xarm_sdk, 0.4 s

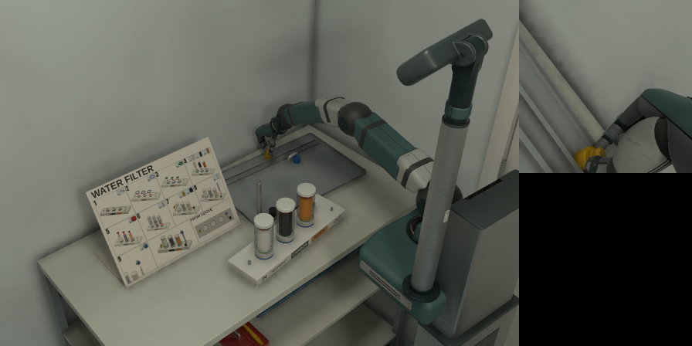R 831 -22 40, 2 -16 -99, 99 17 0, 2, tips 15 34 124, 16 58 125, 6 44 69. Base. Camera -696 1084 1378, 65 -46 -61, -58 -81 -1
arm.set_servo_cartesian([830.7, -22.4, 39.7, -179.8, 9.1, 99.8])
arm.set_gripper_position(19)
arm.move_thumb(15.5, 33.6, 124.0)
arm.move_index(16.0, 57.6, 125.2)
arm.move_middle(6.4, 43.7, 69.0)
base.move(0.0, 0.0, 0.0)

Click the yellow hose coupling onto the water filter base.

arm.set_servo_cartesian([823.4, -25.7, 55.6, -179.8, 9.1, 99.3])
arm.set_gripper_position(0)
arm.move_thumb(16.3, 41.2, 121.7)
arm.move_index(17.5, 48.3, 122.0)
arm.move_middle(6.4, 43.8, 65.2)
